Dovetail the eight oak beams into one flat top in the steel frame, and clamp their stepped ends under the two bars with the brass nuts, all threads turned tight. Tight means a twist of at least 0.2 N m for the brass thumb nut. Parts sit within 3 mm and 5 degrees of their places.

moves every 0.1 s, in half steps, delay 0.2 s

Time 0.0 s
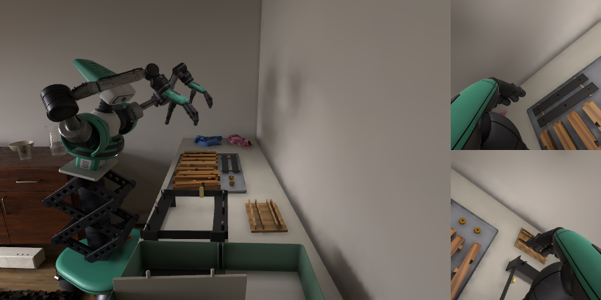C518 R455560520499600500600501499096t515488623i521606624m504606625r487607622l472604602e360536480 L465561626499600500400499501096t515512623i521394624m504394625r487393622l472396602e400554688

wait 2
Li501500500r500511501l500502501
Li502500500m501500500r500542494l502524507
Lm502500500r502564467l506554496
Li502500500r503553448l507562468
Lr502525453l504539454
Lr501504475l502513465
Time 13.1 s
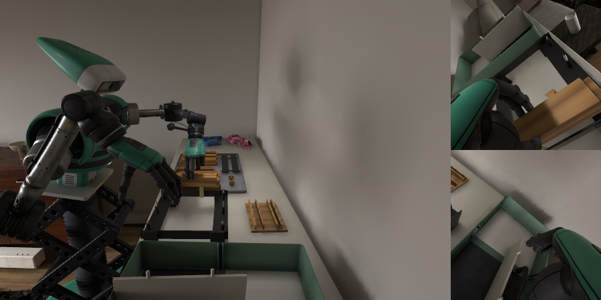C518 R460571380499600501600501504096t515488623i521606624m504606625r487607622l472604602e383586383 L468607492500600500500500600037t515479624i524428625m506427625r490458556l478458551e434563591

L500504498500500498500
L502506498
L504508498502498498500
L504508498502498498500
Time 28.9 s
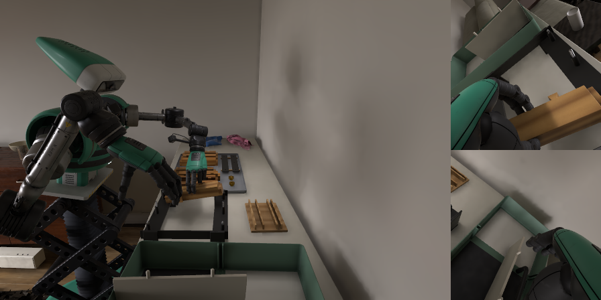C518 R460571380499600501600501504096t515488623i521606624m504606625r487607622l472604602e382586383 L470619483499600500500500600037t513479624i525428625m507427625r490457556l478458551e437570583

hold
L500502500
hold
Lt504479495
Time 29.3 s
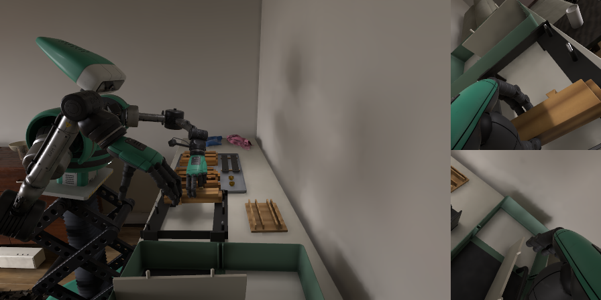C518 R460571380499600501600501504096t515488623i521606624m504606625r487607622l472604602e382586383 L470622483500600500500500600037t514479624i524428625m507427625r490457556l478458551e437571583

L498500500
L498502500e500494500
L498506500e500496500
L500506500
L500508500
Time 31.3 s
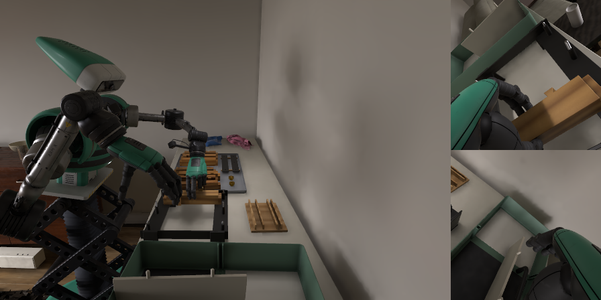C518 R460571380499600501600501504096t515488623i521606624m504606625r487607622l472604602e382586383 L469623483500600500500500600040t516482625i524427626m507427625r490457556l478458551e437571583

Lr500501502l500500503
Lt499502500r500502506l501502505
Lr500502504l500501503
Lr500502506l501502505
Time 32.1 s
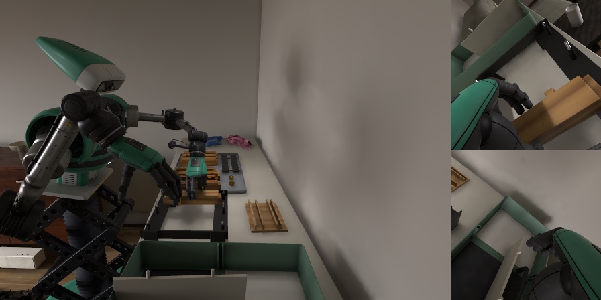C518 R460571380499600501600501504096t515488623i521606624m504606625r487607622l472604602e382586383 L469623482500600500500500600049t515486625i524422626m507422625r490460563l479461557e437571583

Lr500500501
L498498502
L496496502500498500500
hold
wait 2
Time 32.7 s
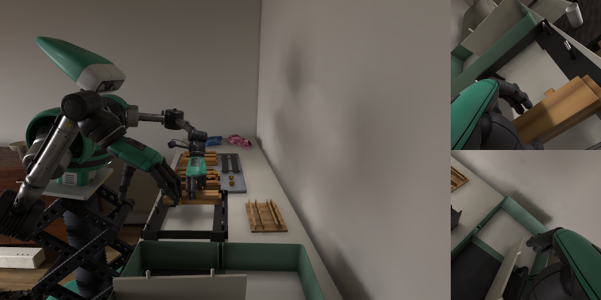C518 R460571380499600501600501504096t515488623i521606624m504606625r487607622l472604602e382586383 L469623483500600500500500600049t515486625i524422626m507422625r490460566l479461559e437571583

Lt500495500i500505500m499504501
hold
Lt500494500i500506500m500504501
Lt500495500i500506500m500505500
Lt500500499i500501500m500506500
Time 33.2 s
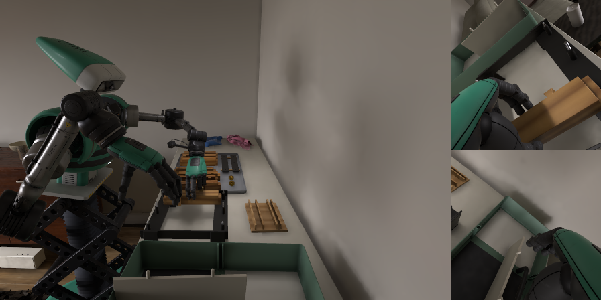C518 R460571380499600501600501504096t515488623i521606624m504606625r487607622l472604602e382586383 L469623483500600500499500600043t515483625i524425626m506424626r490460566l479461559e437570583

Lt500499499i499502499m500501499
Lt500491499i499505499m500503499r500500499
Lt501482497i499508499m500505498r500500497l500500498
Lt502477495i499510498m500509497
Li499511498r500500497l501500497
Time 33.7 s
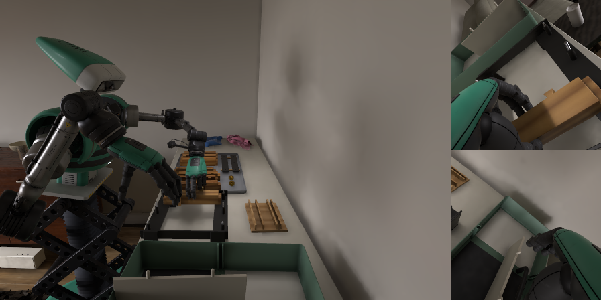C518 R460571380499600501600501504096t515488623i521606624m504606625r487607622l472604602e382586383 L469623483500600500499500600038t515481624i524428625m506427625r490460566l479461559e437570583

Li499512497m500510497r500500497
Ll501499498
Lr500500497l500500498
hold
Lm499510497r500499497l500500498
hold
Lr500499498l500499498
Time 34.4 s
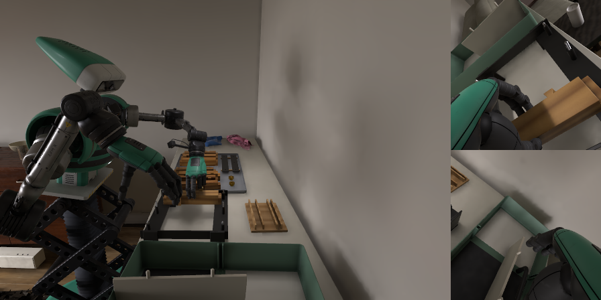C518 R460571380499600501600501504096t515488623i521606624m504606625r487607622l472604602e382586383 L469623483500600500499500600037t515480624i524428625m507428625r490460559l479460554e437570583

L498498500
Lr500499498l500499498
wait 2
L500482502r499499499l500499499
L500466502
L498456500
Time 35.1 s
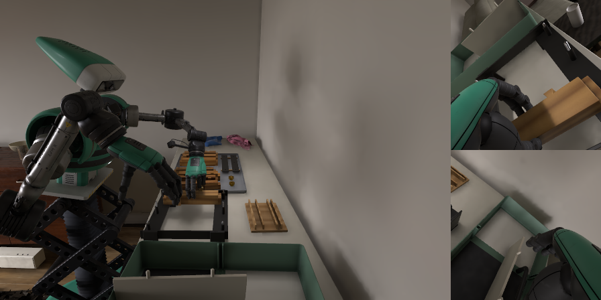C518 R460571380499600501600501504096t515488623i521606624m504606625r487607622l472604602e382586383 L469623483500600500499500600037t515480624i524428625m506428625r490458556l478459551e437570583

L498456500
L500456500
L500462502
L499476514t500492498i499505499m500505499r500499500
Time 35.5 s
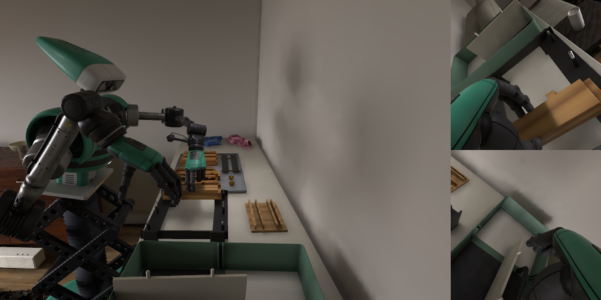C518 R460571380499600501600501504096t515488623i521606624m504606625r487607622l472604602e382586383 L469614483501600500499500600020t516469622i523435624m506434624r490458556l478458551e437567584

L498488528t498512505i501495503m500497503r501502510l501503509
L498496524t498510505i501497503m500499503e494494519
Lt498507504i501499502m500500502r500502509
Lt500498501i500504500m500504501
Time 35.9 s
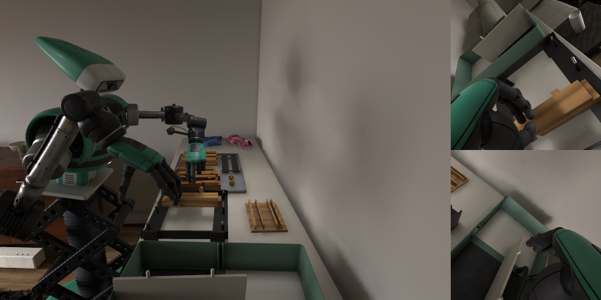C518 R460571380499600501600501504096t515488623i521606624m504606625r487607622l472604602e382586383 L469610486501600500499500600005t517460620i523440623m506439623r490458557l478459552e436566586

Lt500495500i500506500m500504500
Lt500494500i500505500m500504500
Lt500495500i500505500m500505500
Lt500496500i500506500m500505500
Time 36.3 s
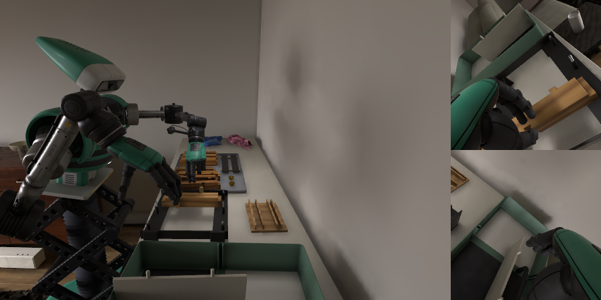C518 R460571380499600501600501504096t515488623i521606624m504606625r487607622l472604602e382586383 L469610487500600500499500600011t515466624i524440625m506440625r490460566l479461560e436565587

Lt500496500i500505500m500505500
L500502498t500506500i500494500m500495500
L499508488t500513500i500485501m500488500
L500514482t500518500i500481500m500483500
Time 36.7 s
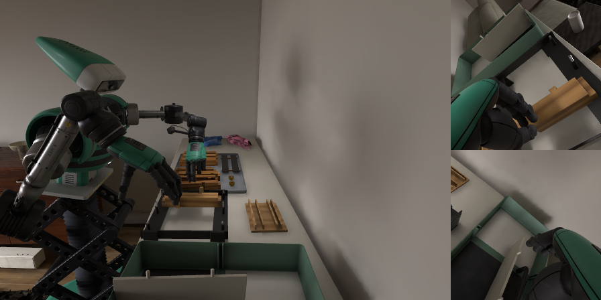C518 R460571380499600501600501504096t515488623i521606624m504606625r487607622l472604602e382586383 L469610487500600500499500600000t515460624i524447626m506445625r490460566l479461560e436565587

L500516478t500519500i500482500m500482500
L500516478t500515500i500486499m500485500
L500516478500502500500
L500516480
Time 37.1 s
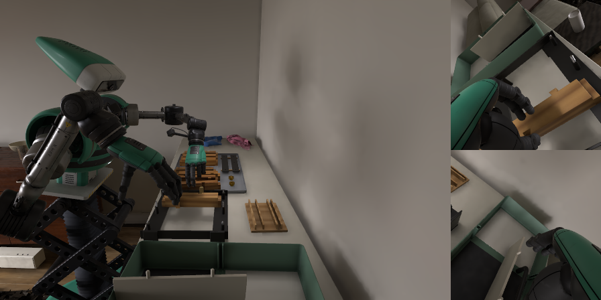C518 R460571380499600501600501504096t515488623i521606624m504606625r487607622l472604602e382586383 L469612484500600500499500600032t515477625i524429626m506429625r490460566l479461560e437566584

L500516478
L500514482
L499508490
L500502498
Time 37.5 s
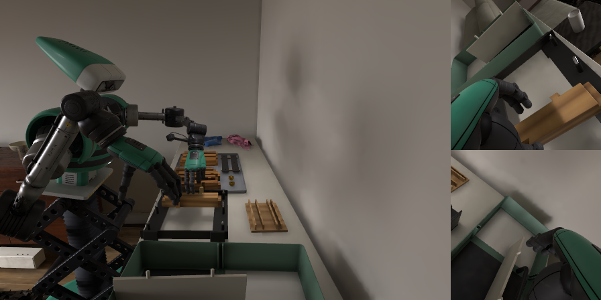C518 R460571380499600501600501504096t515488623i521606624m504606625r487607622l472604602e382586383 L469616478500600500500500600051t515486625i524420625m506420625r490460566l479461560e438568579

hold
hold
L500512500
L500524500
L500530502
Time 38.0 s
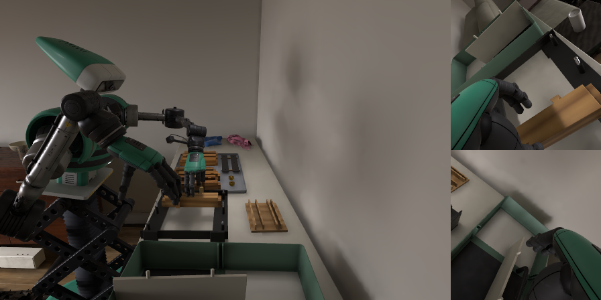C518 R460571380499600501600501504096t515488623i521606624m504606625r487607622l472604602e382586383 L469617478500600500500500600051t515486625i524420625m506420625r490460566l479461560e438568579

L500526502
L500518500
hold
hold
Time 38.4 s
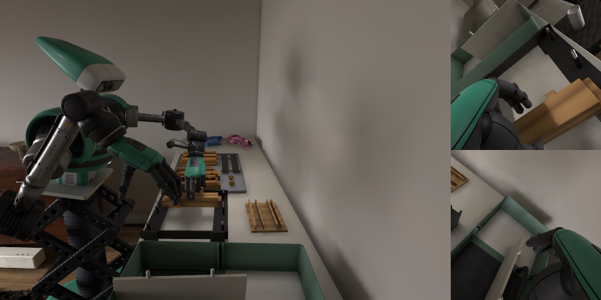C518 R460571380499600501600501504096t515488623i521606624m504606625r487607622l472604602e382586383 L469623478500600500500500600051t515486625i524420625m506420625r490460566l479461560e438572579

hold
Lt500493500i500505500m500505500
hold
Li500505500m500505500
Lt500500499i500505500m500505500
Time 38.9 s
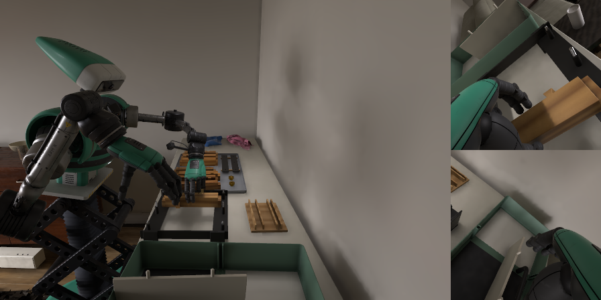C518 R460571380499600501600501504096t515488623i521606624m504606625r487607622l472604602e382586383 L469623478500600500500500600046t515483625i524422625m506422625r490460566l479461560e438572579

Lt500501500i500505500m500505500
Lt500500499i499500500m501500500
Lt500491499i499502499m500502499r500500499l500500499
Lt501482497i499505499m500504498r500500497l501500497
Lt501478496i499509498m500509497
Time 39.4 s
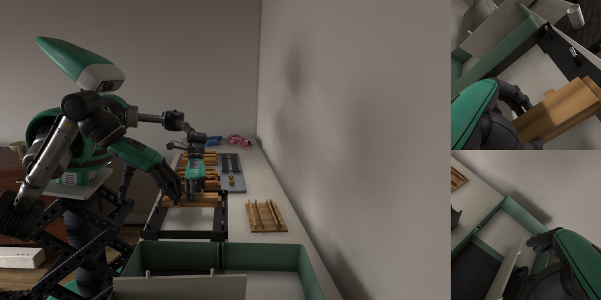C518 R460571380499600501600501504096t515488623i521606624m504606625r487607622l472604602e382586383 L469623478500600500500500600041t515482624i523427625m506427626r490460566l479461560e438572579

Lt501481496i499510498r500500497
Lt501481496i499511498m500511497r500500497l501499497
hold
Lr500500497
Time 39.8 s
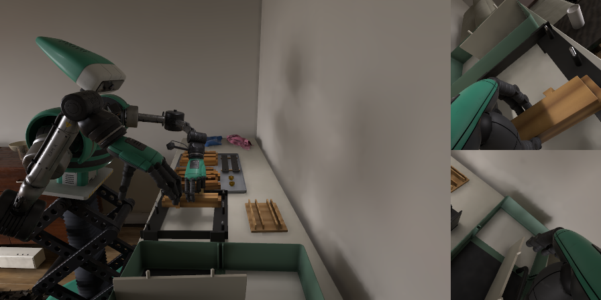C518 R460571380499600501600501504096t515488623i521606624m504606625r487607622l472604602e382586383 L469623478500600500500500600037t515479624i523427625m507427625r490460563l479461557e438572579

Lr500499497l500500498
hold
L498486502r500499497l500500498
L498464502e502478502
L500444500e502468502
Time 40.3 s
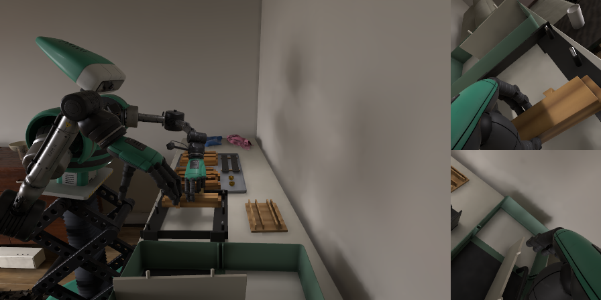C518 R460571380499600501600501504096t515488623i521606624m504606625r487607622l472604602e382586383 L469623478500600500500500600037t515479624i523427625m507427625r490459559l479460553e438572579

L500434502t502480495r500499499l500499499e502468502
L497446516e499478514
L499470540e491490535
L499490556r499499499l500499499e484500548
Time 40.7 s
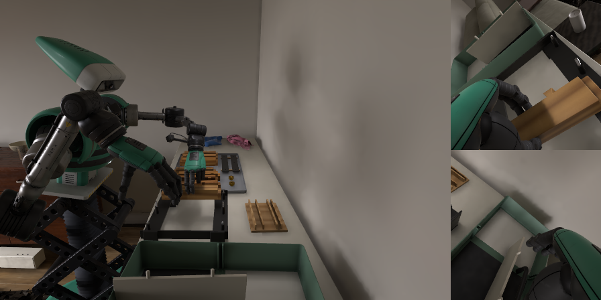C518 R460571380499600501600501504096t515488623i521606624m504606625r487607622l472604602e382586383 L469612478501600500500500600037t515479624i523427625m507427625r490459557l479460552e438565580

L499496560e482504548
L498500546e485504537
Le493502517
hold
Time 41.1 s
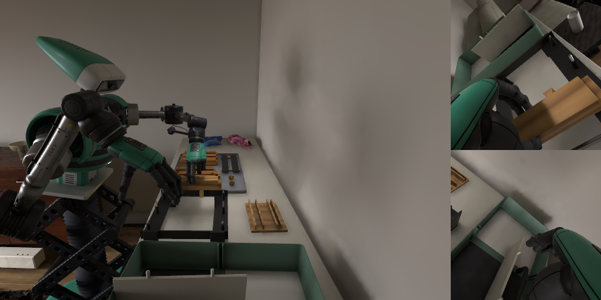C518 R460571380499600501600501504096t515488623i521606624m504606625r487607622l472604602e382586383 L469610488501600500500500600037t515479624i523427625m507427625r490458556l478459551e435565588

L500498498
hold
hold
hold
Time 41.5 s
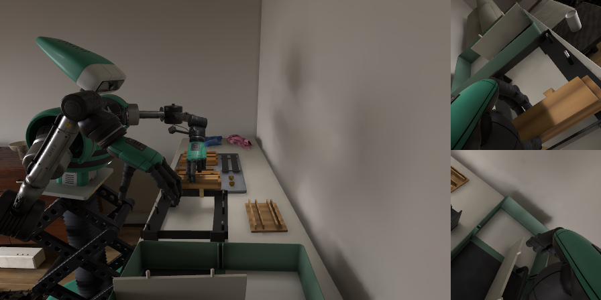C518 R460571380499600501600501504096t515488623i521606624m504606625r487607622l472604602e382586383 L469610491500600500500500600037t515479624i523427625m507427625r490458556l478458551e435566590

L500502500498500502500
L500508500
L500510500500500502500
L500510502
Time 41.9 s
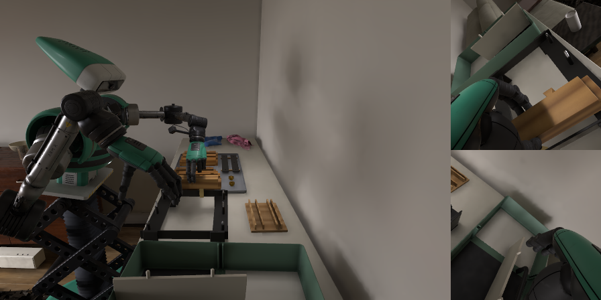C518 R460571380499600501600501504096t515488623i521606624m504606625r487607622l472604602e382586383 L469611491500600500500500600037t515479624i523427625m507427625r490458556l478458551e434566590

L498510500
L498510500
L500508500
L500508500
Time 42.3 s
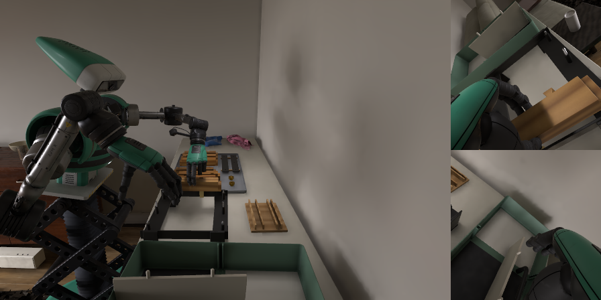C518 R460571380499600501600501504096t515488623i521606624m504606625r487607622l472604602e382586383 L469613491499600500500500600037t515479624i523427625m507427625r490458556l478458551e434568590

L500508500
L500508502
L500508502500502500500
L500510500
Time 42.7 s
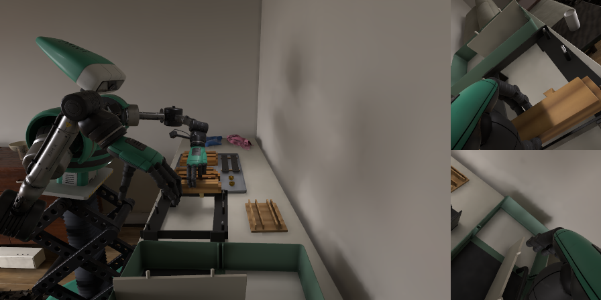C518 R460571380499600501600501504096t515488623i521606624m504606625r487607622l472604602e382586383 L469616491499600500500500600037t515479624i523427625m507427625r490458556l478458551e434569590

L500510500
L500510500500500502500
L500508500
L500508500
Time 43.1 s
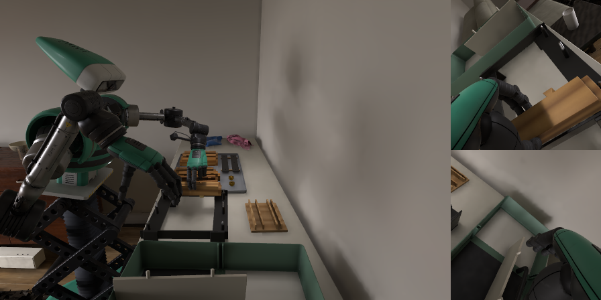C518 R460571380499600501600501504096t515488623i521606624m504606625r487607622l472604602e382586383 L469618491499600500501500600037t515479624i523427625m507427625r490458556l478458551e434570590

L500508500
L498510500e500498502
L498510500
L500508502
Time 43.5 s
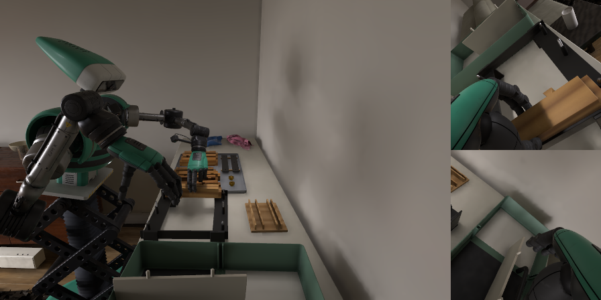C518 R460571380499600501600501504096t515488623i521606624m504606625r487607622l472604602e382586383 L469620491498600500501500600037t516479624i523427625m507427625r490458556l478458551e434571589

L500508502
hold
L498502500
hold
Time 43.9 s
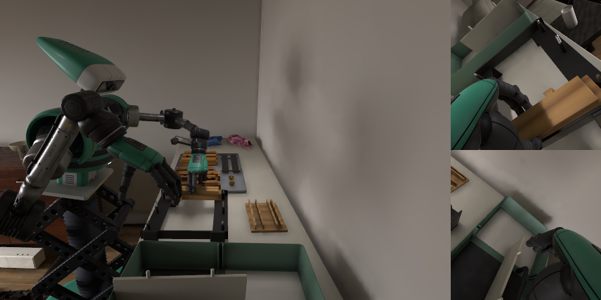C518 R460571380499600501600501504096t515488623i521606624m504606625r487607622l472604602e382586383 L469623491498600500501500600037t516479624i523427625m507427625r490458556l478458551e434572590

hold
Lt500484496i500508498m499507498r500499500
Lt500494499i500503499m500503499
Lt500501500i500499500m500499500r500501500
Lt500501500r500501500
Lt500502500i500498500m500498500
L500500500t500502500i500498500m500498500
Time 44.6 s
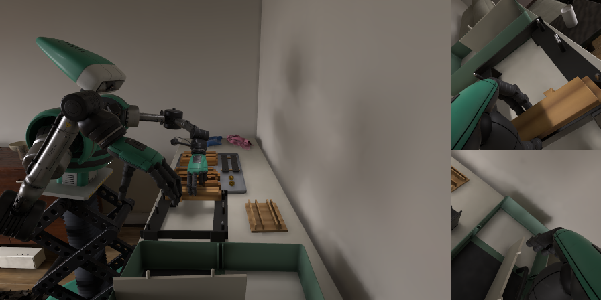C518 R460571380499600501600501504096t515488623i521606624m504606625r487607622l472604602e382586383 L469623491498600500501500600040t515481624i523426625m507426625r490458556l478458551e434572590

Lt500503500i500496500m500496500
Lt500503500i500498500m500498500l500500501
Lr500502503l500501503
Lt500501500r500501506
Lr500501505l501502506
Ll500501504
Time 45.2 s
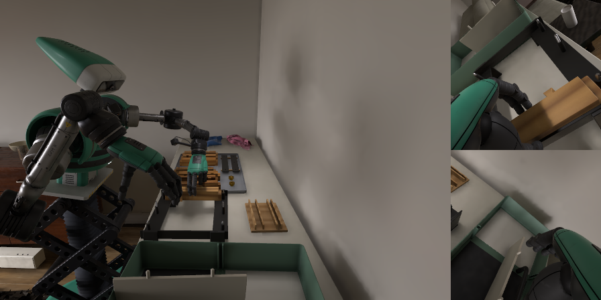C518 R460571380499600501600501504096t515488623i521606624m504606625r487607622l472604602e382586383 L469623491498600500501500600047t515484624i523423625m507422625r490459557l478459552e434572589

Lr500500502l500500503
Lr500500502l500500502
Lr500500502
L500496502t500497500i500502500m500502500r500500503l501501502
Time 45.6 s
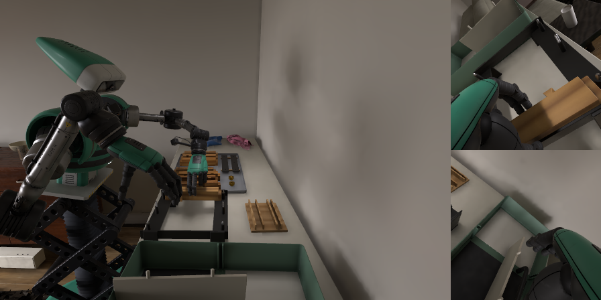C518 R460571380499600501600501504096t515488623i521606624m504606625r487607622l472604602e382586383 L469623491498600500501500600047t515485624i523423625m507423625r490460563l478460558e434572589

L498478504t500495500i500504500m500505500
L497456510t500495500i500505500r500500502
L494450545500498500500t500495500i500502500m500502500
L489456583t501488498i500505499m500505498r500500498l500499498e464480569
L485468608500498498500t501482496i499508499m499508498r500500497l501500497e449484585
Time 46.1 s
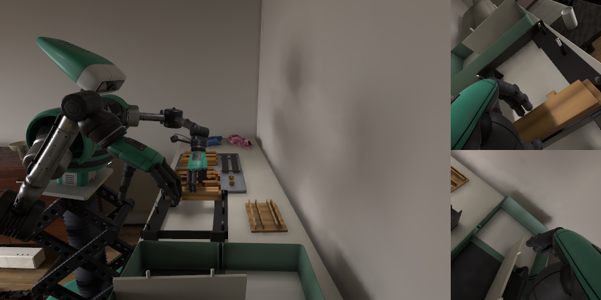C518 R460571380499600501600501504096t515488623i521606624m504606625r487607622l472604602e382586383 L469619492498600500501500600040t515481624i523426625m507426625r490460566l479461559e434570591

L484476616t500502500i500500501m500500501r500500501l500500501e439490586
L484490620500498500500i500497501r500500502l500500502e433498582
L484500620m500495501l500500502e428498574
L484516618502498502500m500498500
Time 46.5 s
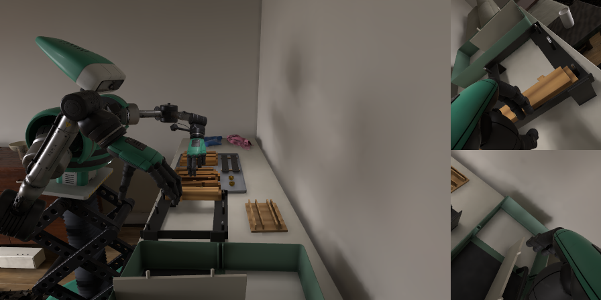C518 R460571380499600501600501504096t515488623i521606624m504606625r487607622l472604602e382586383 L467612512499600499500501600020t516467622i523432625m506432624r490460564l479461557e424567607

L486528614
L485546606502498500500
L486558596
L491556577
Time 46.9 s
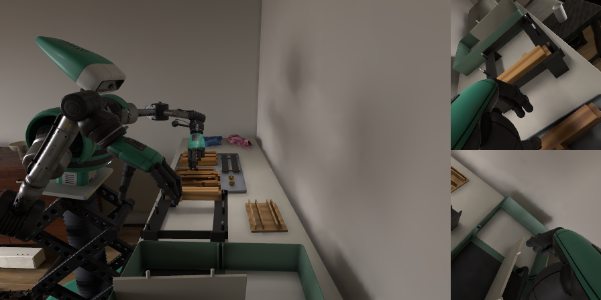C518 R460571380499600501600501504096t515488623i521606624m504606625r487607622l472604602e382586383 L464615540500600500498500600036t515479624i523427626m506427625r490460566l479461559e405568624

L495544555
L498524528
L499508510
hold
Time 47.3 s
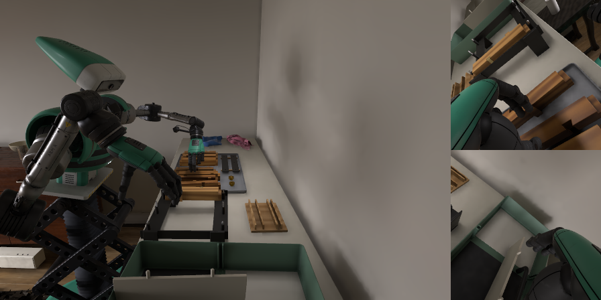C518 R460571380499600501600501504096t515488623i521606624m504606625r487607622l472604602e382586383 L462626554500600500497500600036t515479624i523427626m506427625r490460566l479461559e398570628

hold
L505510494488500499500
L511522487476500498500
L511528491478500500500
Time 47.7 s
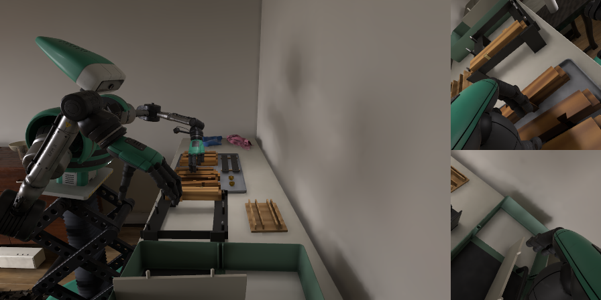C518 R460571380499600501600501504096t515488623i521606624m504606625r487607622l472604602e382586383 L462626555500600500497500600036t515479624i523427626m506427625r490460566l479461559e397570628

L508524495486500499500e500504500
L502514498
hold
hold
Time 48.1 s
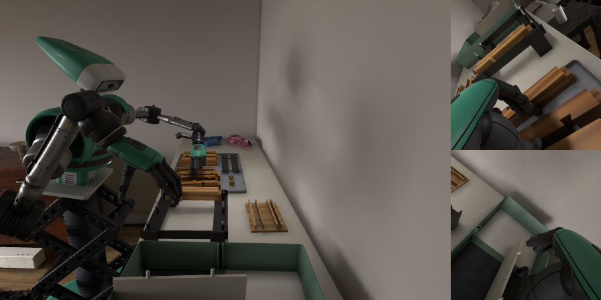C518 R460571380499600501600501504096t515488623i521606624m504606625r487607622l472604602e382586383 L464632552500599486498514599036t515479624i523427626m506427625r490460566l479461559e397572628

L500500500
hold
L500504500
L500506498
L500504496
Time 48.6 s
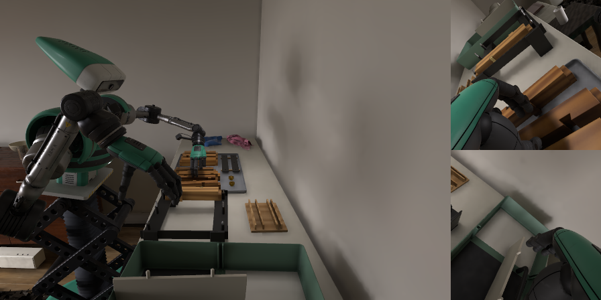C518 R460571380499600501600501504096t515488623i521606624m504606625r487607622l472604602e382586383 L464632552500599485497515599036t515479624i523427626m506427625r490460566l479461559e397572627

L499502494
L499502490
L499504488t499499500
L499504490
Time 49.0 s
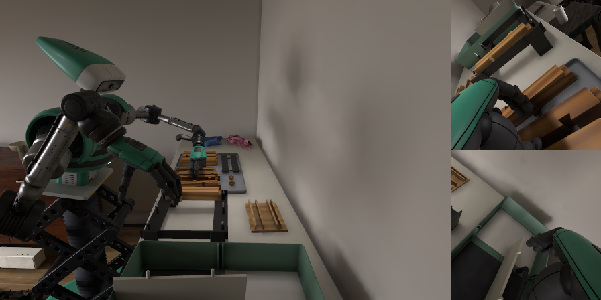C518 R460571380499600501600501504096t515488623i521606624m504606625r487607622l472604602e382586383 L464633551500599486497514599037t515480624i523427626m506427625r490460566l479461559e398573627

hold
hold
L500498500
L500492502t500499500
